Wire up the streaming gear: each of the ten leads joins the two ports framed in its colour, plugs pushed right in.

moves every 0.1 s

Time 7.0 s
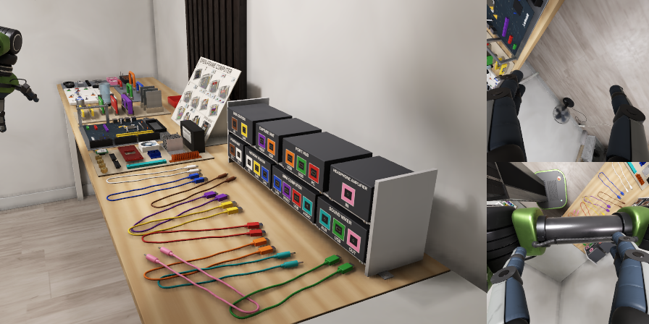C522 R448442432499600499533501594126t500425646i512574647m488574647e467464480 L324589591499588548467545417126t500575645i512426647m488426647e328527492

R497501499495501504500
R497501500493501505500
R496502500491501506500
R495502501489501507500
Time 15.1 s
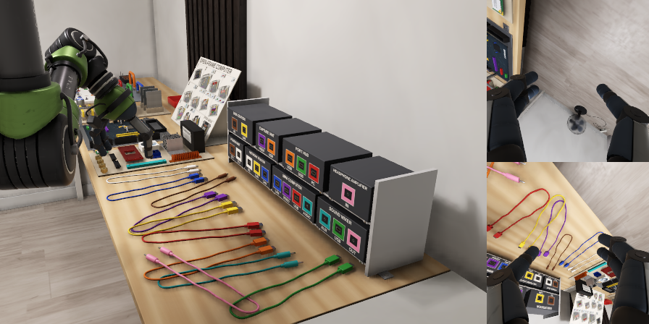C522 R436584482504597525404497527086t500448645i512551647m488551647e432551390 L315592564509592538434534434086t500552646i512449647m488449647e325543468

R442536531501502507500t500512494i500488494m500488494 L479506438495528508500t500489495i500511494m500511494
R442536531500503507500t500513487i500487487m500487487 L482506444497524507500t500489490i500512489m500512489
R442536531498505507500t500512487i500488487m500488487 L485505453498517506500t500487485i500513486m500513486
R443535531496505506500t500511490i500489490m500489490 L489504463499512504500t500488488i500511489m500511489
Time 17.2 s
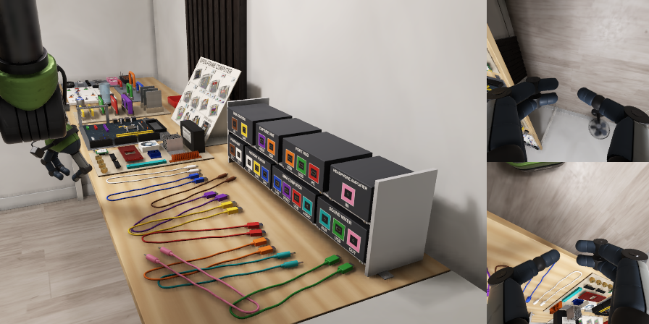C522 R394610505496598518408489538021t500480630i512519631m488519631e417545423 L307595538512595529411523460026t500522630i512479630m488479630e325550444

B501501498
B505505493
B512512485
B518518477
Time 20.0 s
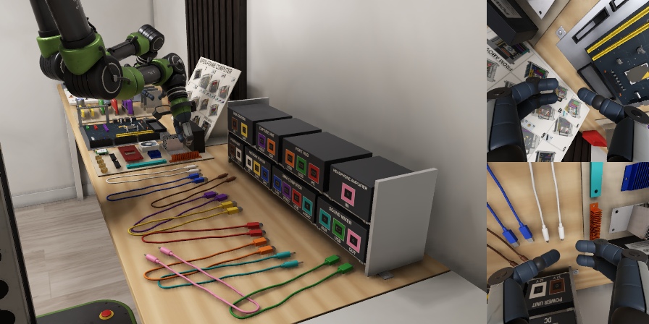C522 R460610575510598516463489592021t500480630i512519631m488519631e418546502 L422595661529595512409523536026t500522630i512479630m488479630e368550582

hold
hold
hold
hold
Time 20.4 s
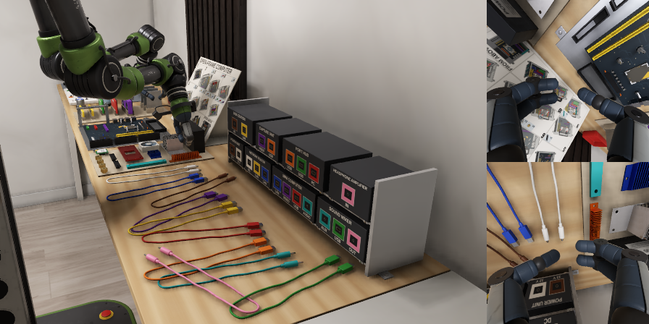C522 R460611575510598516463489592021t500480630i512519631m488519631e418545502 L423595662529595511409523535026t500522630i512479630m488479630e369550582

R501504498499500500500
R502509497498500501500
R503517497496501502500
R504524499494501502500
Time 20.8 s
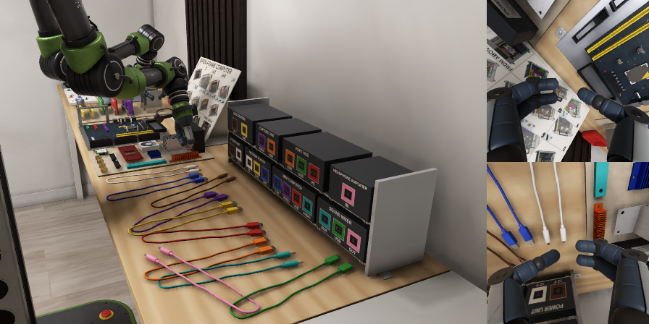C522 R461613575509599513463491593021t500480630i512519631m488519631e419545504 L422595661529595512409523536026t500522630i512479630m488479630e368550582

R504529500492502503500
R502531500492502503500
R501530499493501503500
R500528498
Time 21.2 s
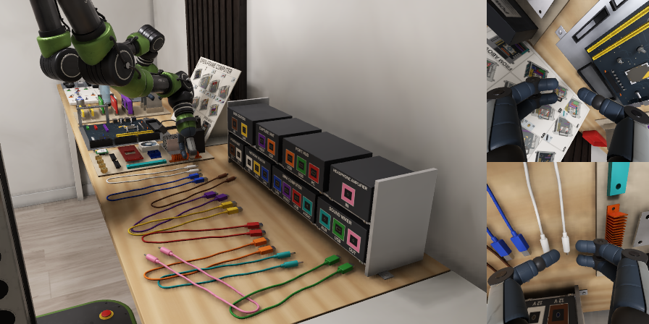C522 R462625575505600503465499594021t500480630i512519631m488519631e423540513 L423595662529595512409523536026t500522630i512479630m488479630e368550582

R500524498498500500500
R499519498
R499513499
R499508499500500500500
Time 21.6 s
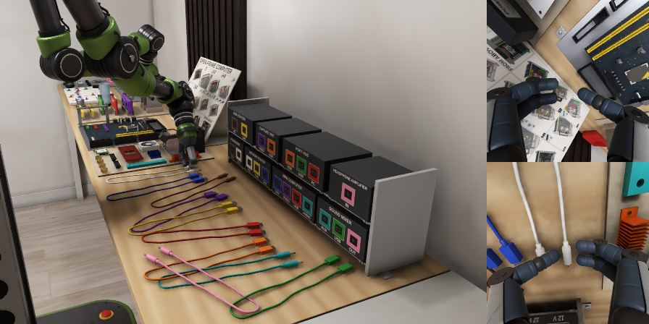C522 R462631575505600502466500594021t500481629i512519631m488519631e425537518 L423595661529595512409523536026t500522630i512479630m488479630e368550582

hold
hold
hold
hold
Rt500504501i500495500m500495500
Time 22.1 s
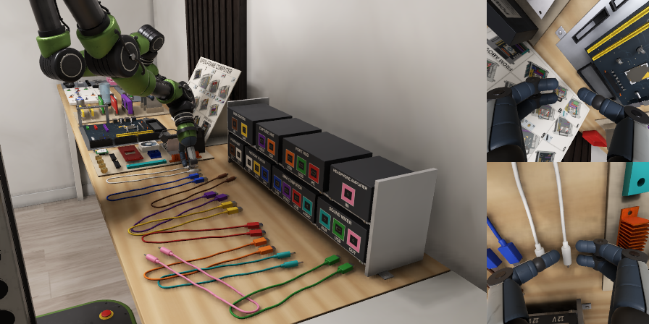C522 R462632575505600502466500594021t500481629i512519630m488519631e425536519 L423595661529595512409523536026t500522630i512479630m488479630e369550582

R499501498
Ri500495500m500495500
Rt500504501i500495500m500495500
R499500499t500504501i500495500m500495500
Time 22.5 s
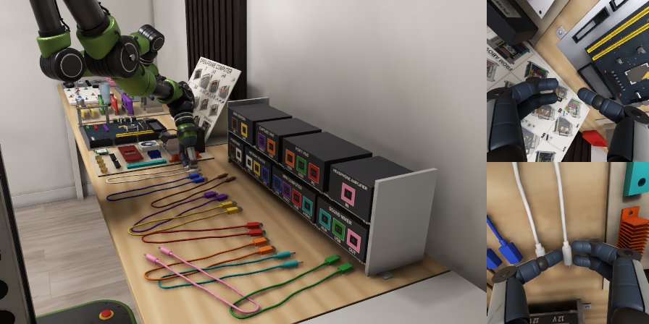C522 R462632575505600502466500594010t500486629i512513630m488513631e425536519 L423595661529595512409523536026t500522630i512479630m488479630e369550582

Rt500504501i500495500m500495500
Rt500499501i500499500m500499500
Rt500504498i500497498m500497498
Rt500508495i500494496m500494496
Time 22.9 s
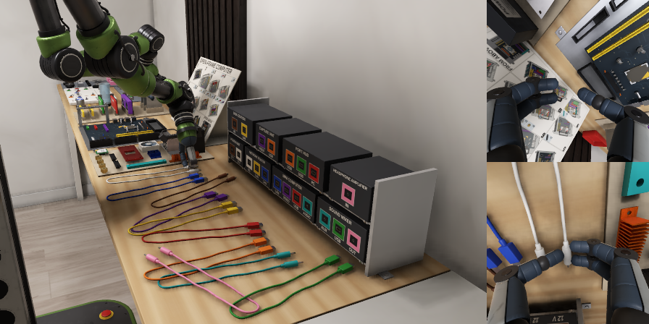C522 R462632575505600502465500594007t500487629i512511631m488511631e425536519 L423595662529595512409523536026t500522630i512479630m488479630e368550582

Rt500511492i500492494m500491494
Rt500510493i500492495m500492495
Rt500510494i500491495m500491495
Rt500509495i500491496
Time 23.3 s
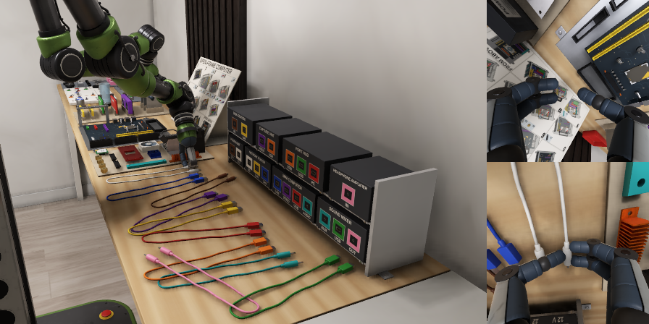C522 R462632575505600502465500594005t500488627i512511630m488510630e425536519 L423595662529595512409523536026t500522630i512479630m488479630e368550582

Rt500506497i500494497m500494497
Rt500506498
hold
hold
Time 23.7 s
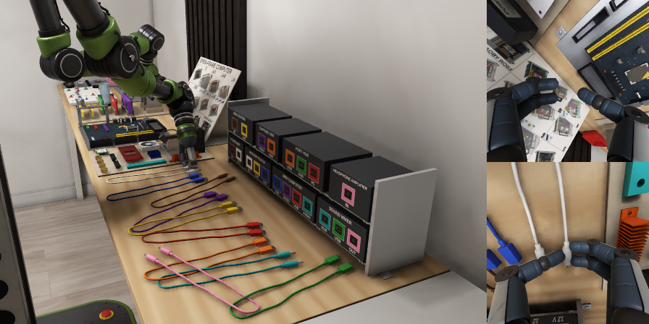C522 R462632575505600502465500594005t500488628i512511630m488510630e425536518 L423595661529595512409523536026t500522630i512479630m488479630e368550582

R500494499
R500488498
R503476497501499500500
R507465494501498500500
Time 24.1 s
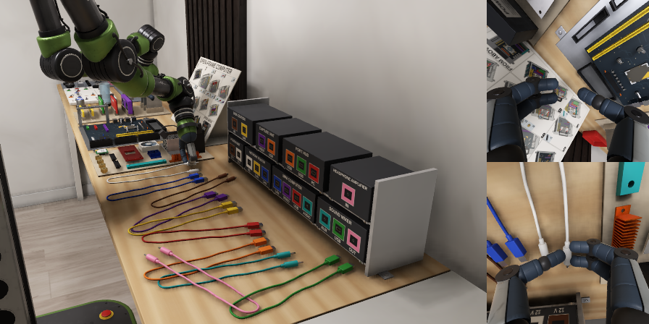C522 R462627575505600502465500594005t500488628i512510630m488510630e424538516 L423595662529595511409523536026t500522630i512479630m488479630e368550582

R515457488503496500500
R523456483504495501500t500507496i500493496m500494497
R535468476505493501500t500509495i500492496m500493497
R543484472505493501500t500510494i500491495m500492496
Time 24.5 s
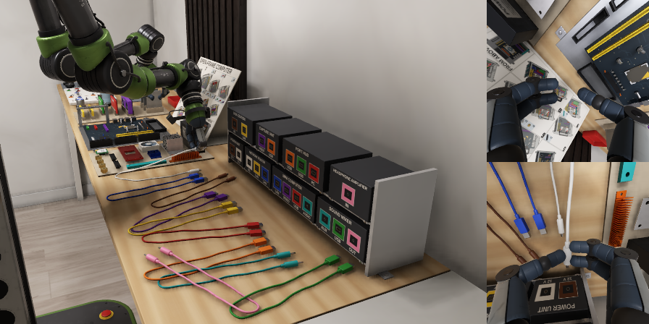C522 R471614569504600508459495591004t500489628i512511630m488510630e423543506 L423595661529595511409523536026t500522630i512479630m488479630e368550582

R546500473504493501500
R542509479503495500500i500490495
R534512490502497500500t500508496i500491495
R525512499t500507497i500492496m500493497
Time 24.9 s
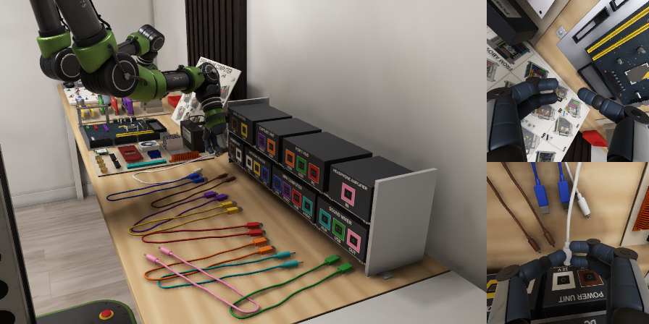C522 R485617563502599511454491588004t500489628i512510630m488510630e427544502 L423595661529595512409523536026t500522630i512479630m488479630e368550582

R515507502t500508496i500491495m500492496
Rt500506497i500493496m500494497
R502500500
hold
hold
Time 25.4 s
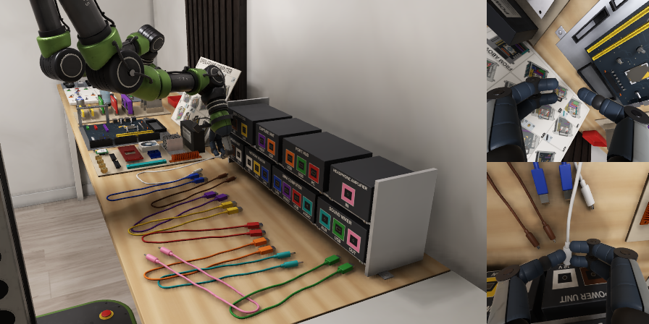C522 R488618564502599511454491588004t500489628i512511630m488509631e430542504 L423595662529595512409523536026t500522630i512479630m488479630e368550582

R502500498500498499500
R505500497501496498500
R506500496501494498500
R506500496501494498500
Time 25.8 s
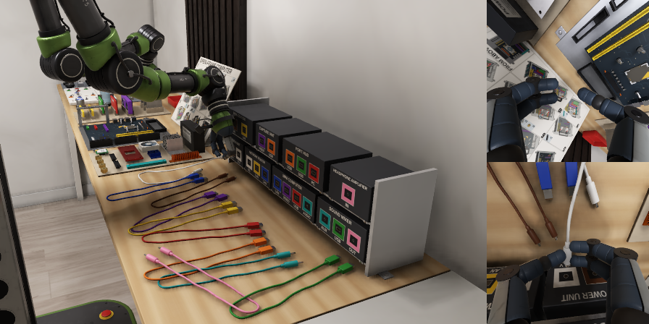C522 R489619563503599512450491586004t500489628i512511630m488509631e429543503 L423595662529595511409523536026t500522630i512479630m488479630e368550582

R504500497
hold
hold
R500499499
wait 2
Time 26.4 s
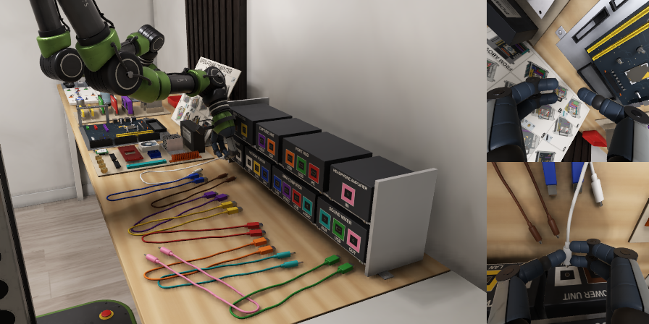C522 R490619563504599512447492585004t500489628i512511630m488509631e429543503 L423595662529595512409523536026t500522630i512479630m488479630e368550582

hold
hold
R500499499
hold
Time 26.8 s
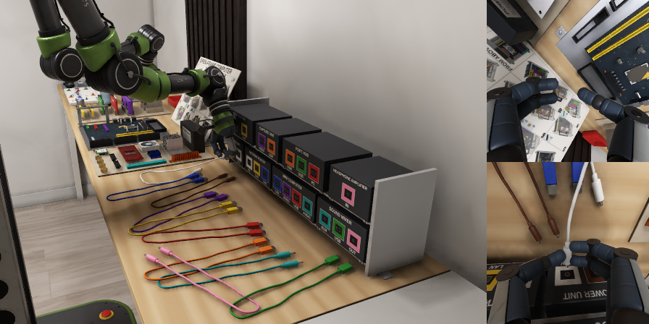C522 R491619563504599512447492585004t500489628i512511630m488509631e429543503 L423595661529595512409523536026t500522630i512479630m488479630e368550582

hold
R502499500
R504498502500500501500
R506498503
R507498503
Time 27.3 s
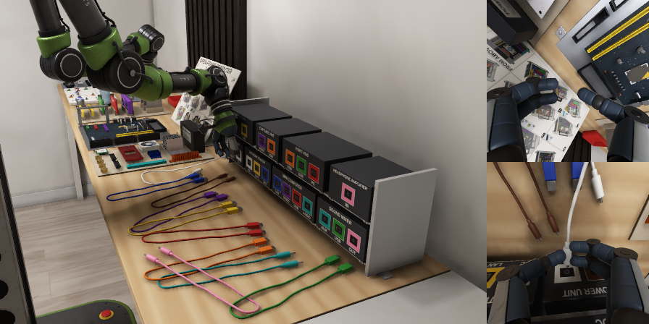C522 R492618564503599512448491585004t500489628i512511630m488509631e431542504 L423595661529595512409523536026t500522630i512479630m488479630e368550582

R506499502
R506499501
R505499501
R505499501
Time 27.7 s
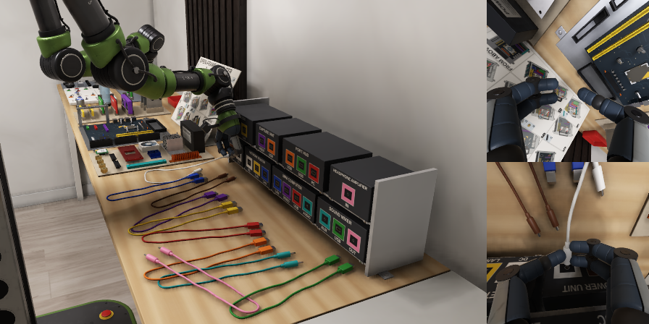C522 R494618565503599512448491585004t500489628i512511630m488509631e432541506 L423595662529595512409523536026t500522630i512479630m488479630e368550582

R505499502
R505500502t500505497i500492495
R506499502t500506497i500491495
R506499502t500507496i500491494m500493496
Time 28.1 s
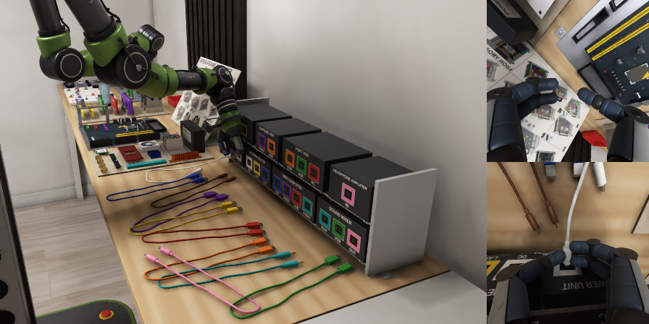C522 R495618565503599512448491585004t500489628i512511630m488509630e434540507 L422595661529595512409523536026t500522630i512479630m488479630e368550582

Rt500509495i500490493m500492495
R504499501
Ri500489494
hold
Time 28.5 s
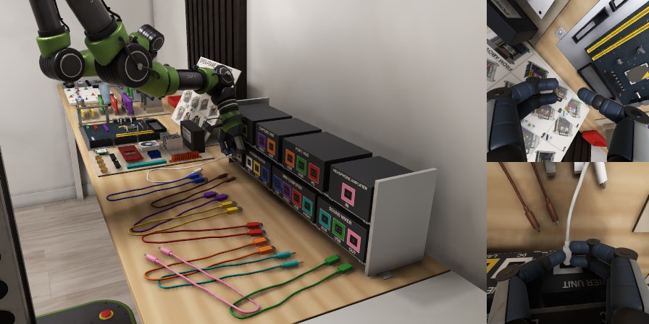C522 R496618566503599512448491585004t500489628i512510630m488509630e434539508 L422595661529595512409523536026t500522630i512479630m488479630e368550582

hold
hold
R504498501t500515490i500485490m500487492
R506498502t500520484i500480486m500482488
R508497503
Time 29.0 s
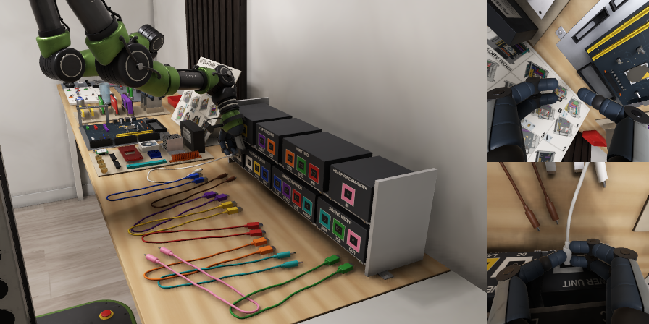C522 R496618566503599512448491585003t500490627i512510630m488509630e435539508 L422595661529595512409523536026t500522630i512479630m488479630e368550582

R510497504t500519486i500479485m500481487
R513496506500500500500t500518487
R515495507t500519484i500480487
R516495507
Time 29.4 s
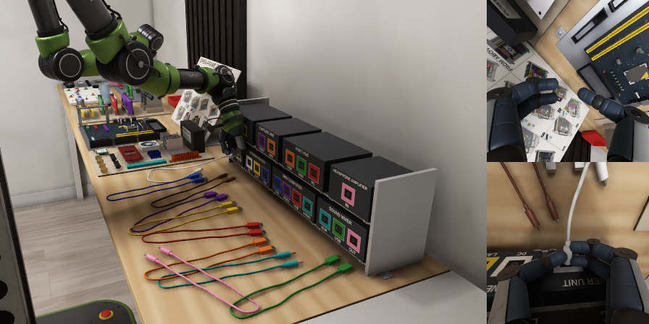C522 R497618566503599512448492585002t500491626i512511630m488509630e436538509 L422595661529595512410523536026t500522630i512479630m488479630e369550582

hold
hold
hold
R506497503 L507501491500495501500t500497499i500502500m500502500
R498499499t500515489i500484491m500485491 L511501481500489501500t500489494i500508497m500508497
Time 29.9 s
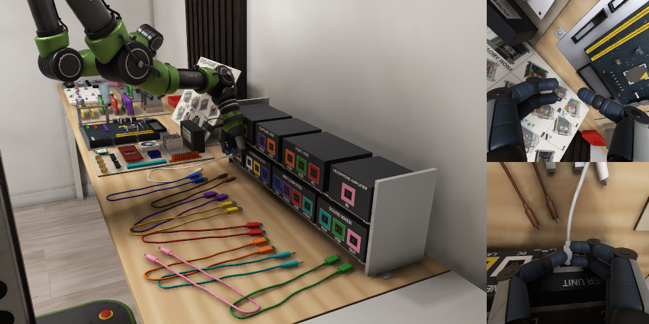C522 R497618566504599512448492585002t500491626i512511630m488509630e435539509 L422595661529595512409523535026t500522630i512479630m488479630e369550582

R496500498t500506497i500494498m500495498 L517501467502481499500t500495498i500504499m500504499
R496498498t500499500i500501500m500501500 L519501458505475495500t500488493i500510496m500510496
R495491497t500498500i500502500m500502500 L517501453508471488500t500505504i500498502m500498502
R493482495500501500500t500497500i500503500m500503500 L515501453508469482500t500506504
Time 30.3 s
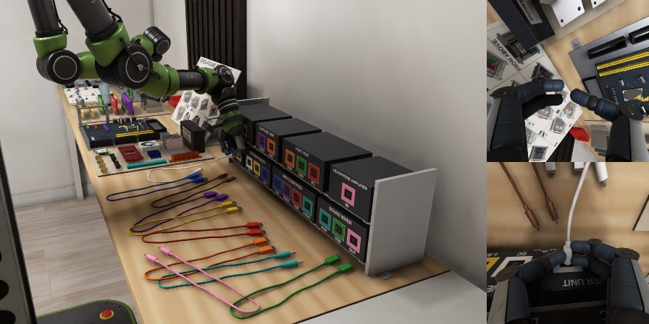C522 R496618566504599512448491585005t500489627i512512631m488510631e434540507 L428595651528594522404525515008t500512625i512487628m488487628e366551576

R487476485500503496500t500496500i500504500m500504500 L513500456505467478500
R483474474500506491500t500495502i500505500m500507500 L513500461501466477500i500497501m500497501
R479478465501507488500t500495502 L513500466496464478500
R480483463501508487500t500496502 L512500470491464480500
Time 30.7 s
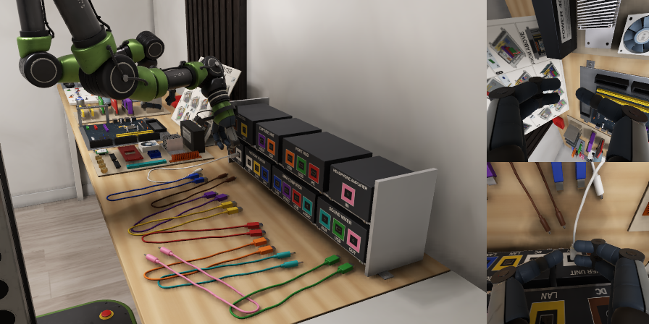C522 R491610559512598512452495587015t500484628i512517631m488516631e426545498 L434596635538583541417550476021t500520630i512482631m488482631e356551569

R482488466500507489500 L512500473487463482500
R487492473500505492500t500498501i500501500 L511500474484463485500
R492495483500503495500 L511501475481463489500
L510500476479463492500
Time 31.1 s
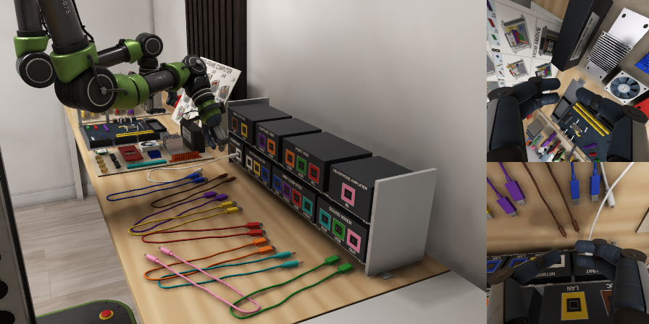C522 R487606550523597512457499590019t500482629i512518631m488518631e417549487 L438596627536582544443557441021t500520630i512482631m488482631e355551569

L511500477478463494500
L511499476478464497500
L512499475477464500500
L512499473476465504500
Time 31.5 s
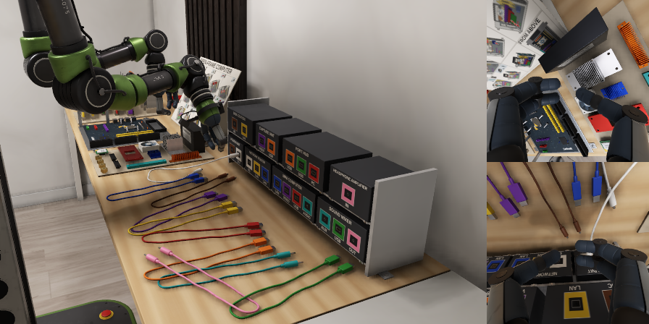C522 R487606549524596512458500591020t500481629i512518631m488518631e417549487 L442596618521592533484537408021t500520630i512482631m488482631e360551571

L514499471477466509500
L515499469477468513500
L517500466480468515500
L517500464484467515500
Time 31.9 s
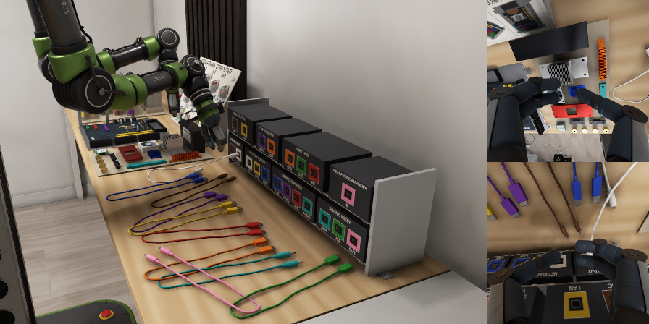C522 R487606549524596512458500591020t500481629i512518631m488518631e417549487 L447596607500599512519512403021t500520630i512482631m488482631e369551576

L517501462489465509500
L516502461493462503500
L515506460497459498500
L514511461498459496500
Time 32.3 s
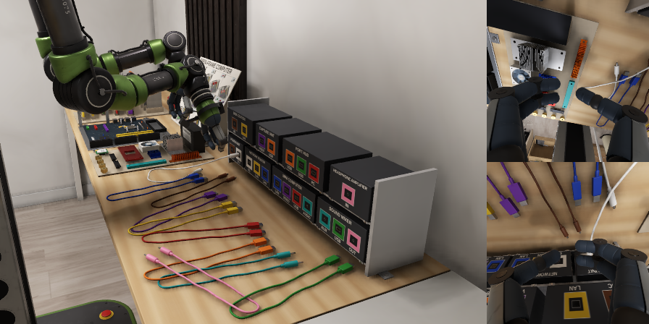C522 R487606549524596512458500591020t500481629i512518631m488518631e417549487 L452597596490599500553505416021t500520630i512482631m488482631e369551575

L512521467499462495500
L509528476500467496500
L504531486500474497500
L501527494501481497500
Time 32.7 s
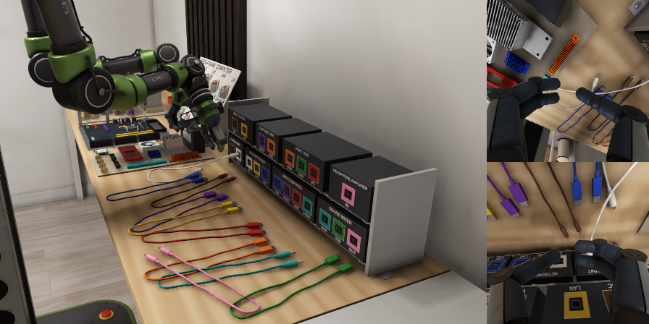C522 R487606549524596512458500591020t500481629i512518631m488518631e417549487 L457606585495600495586502449021t500520630i512482631m488482631e362551572

L499518498
hold
L499502499500499499500
hold
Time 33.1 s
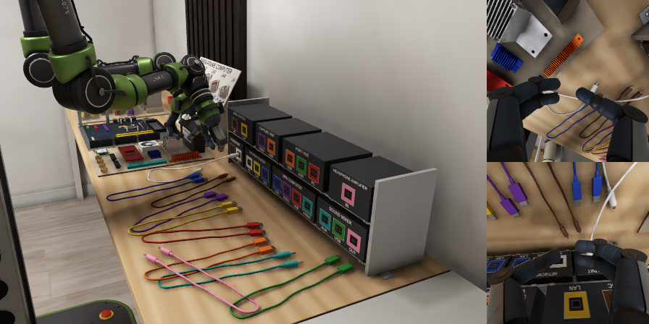C522 R487606549524596512458500591020t500481629i512518631m488518631e417549487 L457610584497600495590500457021t500520630i512482631m488482631e359551571

hold
L499500500
B501496499
B501484499
